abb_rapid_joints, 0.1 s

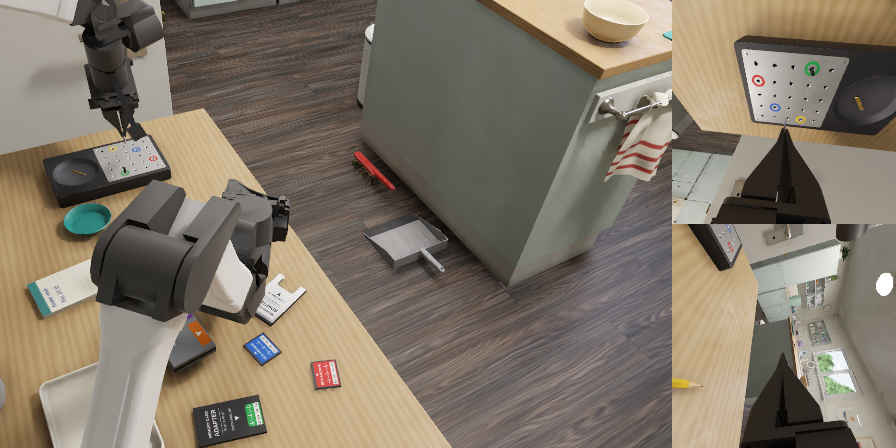R joints 36 38 121 -65 73 90, 450 101 92, 60 80 -6, 6 3 100, 0. L joints -7 6 110 54 108 66, 374 356 66, 12 33 -94, -97 26 -3, 2. Camera 85 -563 736, 48 54 -69, 79 -60 9
T_ROB_R: MoveAbsJ [36.4,38.3,120.6,-65.3,73.4,90.5], vmax, fine, tool0;
T_ROB_R: g_MoveTo 0.0;
T_ROB_L: MoveAbsJ [-7.4,6.1,110.1,54.3,108.3,66.3], vmax, fine, tool0;
T_ROB_L: g_MoveTo 1.8;

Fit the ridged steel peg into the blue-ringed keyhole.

T_ROB_L: MoveAbsJ [-7.4,6.1,110.1,54.3,108.8,66.3], vmax, fine, tool0;
T_ROB_L: g_MoveTo 0.1;
